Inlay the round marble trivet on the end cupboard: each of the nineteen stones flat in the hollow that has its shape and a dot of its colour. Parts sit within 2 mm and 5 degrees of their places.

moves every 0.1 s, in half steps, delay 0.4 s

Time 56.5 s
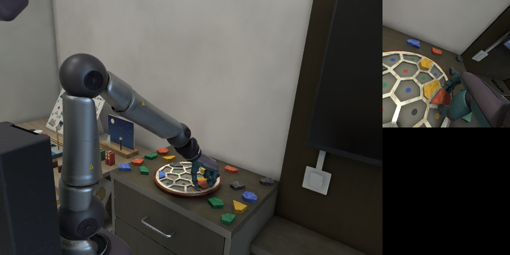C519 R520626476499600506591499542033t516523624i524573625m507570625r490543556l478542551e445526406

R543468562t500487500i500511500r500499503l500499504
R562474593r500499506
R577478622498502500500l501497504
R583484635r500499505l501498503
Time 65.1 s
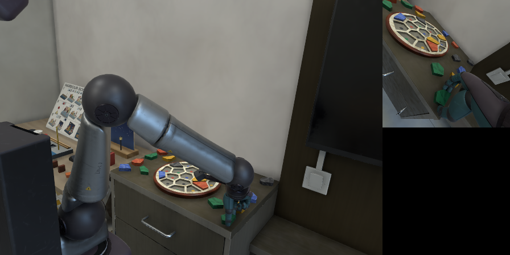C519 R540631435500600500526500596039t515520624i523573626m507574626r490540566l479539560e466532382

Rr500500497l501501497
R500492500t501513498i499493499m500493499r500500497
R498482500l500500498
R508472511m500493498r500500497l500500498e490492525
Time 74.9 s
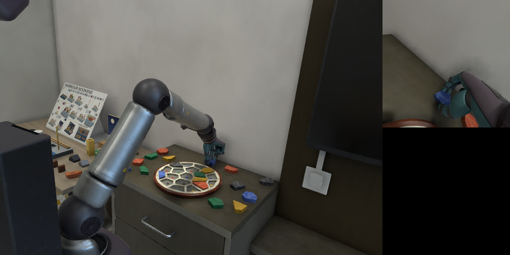C519 R530631534503600505550495586027t515525625i524566626m506569625r490540564l479539558e478542437

R491448492500520500500
R484446489502538502500t502515496r500501497l500500498
R474454484504558503500
R469470479505574505500t502514496i499492498m500494498r500501498l500501498
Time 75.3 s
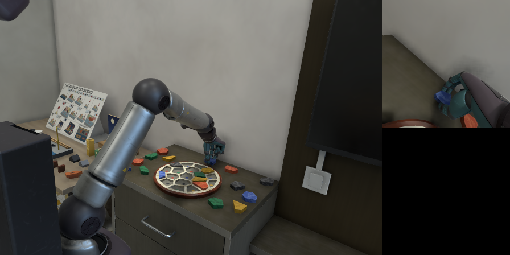C519 R530629534503600505550494586027t515526625i524566626m506569625r490540561l479540555e478542437

R465482476505584505500r500501498
R465488476506588503500
R467494476506588503500t502515496m499494498r500501499l500501499
R467496476504588503500t502516496r500501499
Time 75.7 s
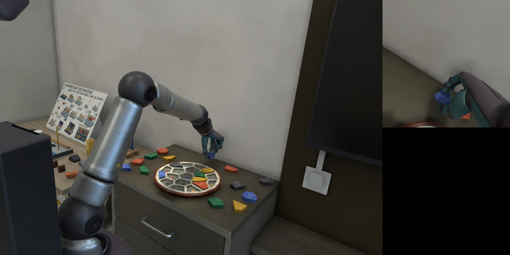C519 R528622532503600505568495573027t515526625i524566626m507569625r490541558l479540553e468538438

R468498474503588505500i498491498r499501499l500501499
R466498474503588505500e459522540
R466498474505588505500
R465498476505588505500
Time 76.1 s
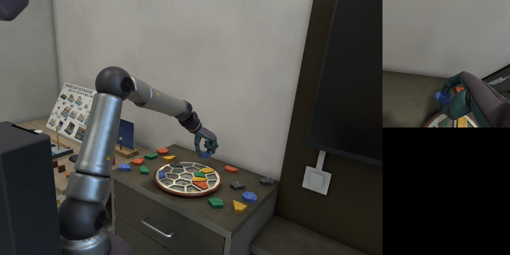C519 R522620529502600507594495533027t515526624i525566626m507569625r490542556l478541551e451537444

R465500476505588507500
R465500476503588509500
R465502476503586509500
R466500474505586509500
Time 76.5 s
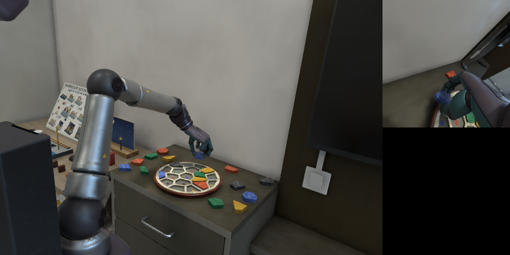C519 R517620525503600509599498484027t515526624i524566626m506569625r489542556l478542551e443540450

R466502474505584509500
R467502476505578509500
R473504479503568509500
R480508485501550506500
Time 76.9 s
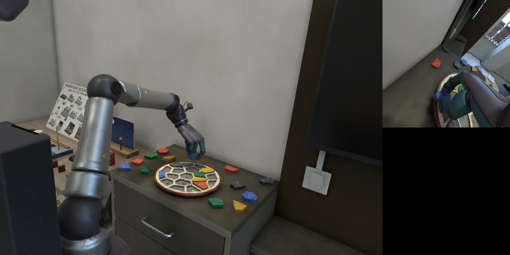C519 R511620522504599510580503440027t515526624i524566626m506569625r489542556l478542551e441545457

R489518490501530504500
R495518495
R499514496
R501506496500500502500
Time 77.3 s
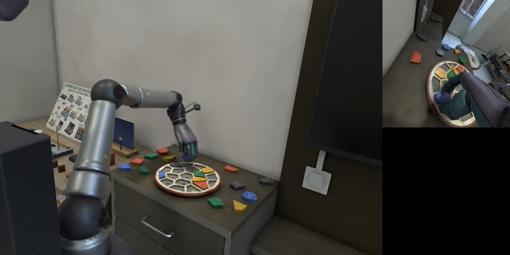C519 R506620518505599511548507412027t515526624i524566626m506569625r489542556l478542551e442549462

hold
hold
hold
R500504498501502496500
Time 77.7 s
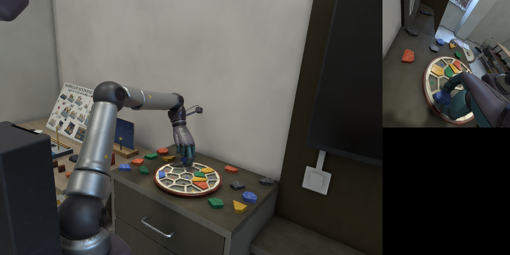C519 R505623518505599511540508409027t515526624i524566626m506569625r489542556l478542551e442551464

R501508496499504494500
R501512496
R501510496499502496500
R501506496
R499504494
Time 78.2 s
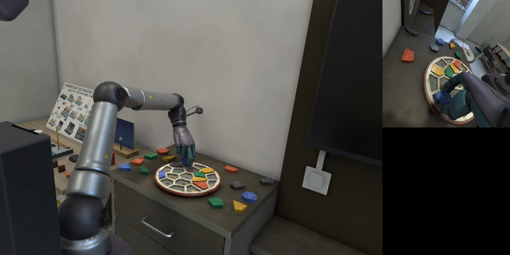C519 R505624518505599511539508408027t515526624i524566626m506569625r489542556l478542551e443551464

R499502492496500501500
R501502494491500503500
R501504496487500506500
R500504498483500505500
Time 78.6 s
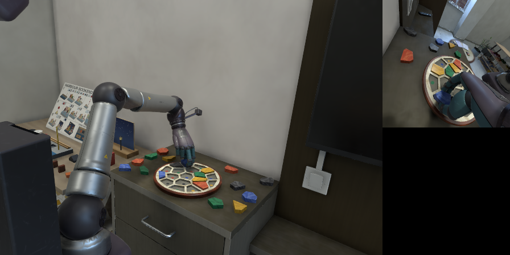C519 R505625517507599510538506408027t515526624i524566626m506569625r489542556l478542551e442552465

R500504498487500506500
hold
hold
hold
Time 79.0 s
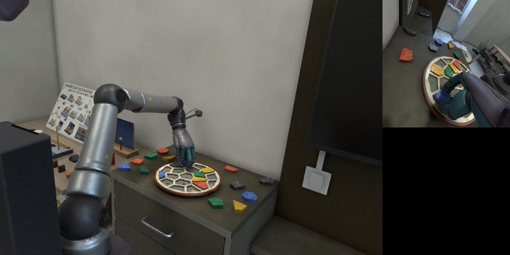C519 R505626517506600505538502408027t515526624i524566626m506569625r489542556l478542551e442553466

hold
R499498496t500508498i499496499m500497499
Rt499500500i500499500m500499500
R499496496t500498500i500502500m500502500
R499494496t500496500i500504500m500505500
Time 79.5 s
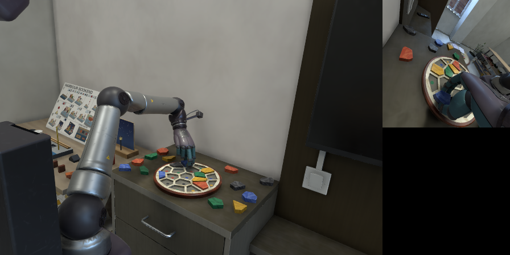C519 R505626517504600500539499408027t515526624i524566626m506569625r489542556l478542551e444556468

R500480498t500494500i500511500m500509500r500499502l500499501
R499466504500498500500i500508499m500505500r500498506l501497503
R481462531500490500500t500497500m500501500r500499505l500499504
R451468561500478502500l501499503
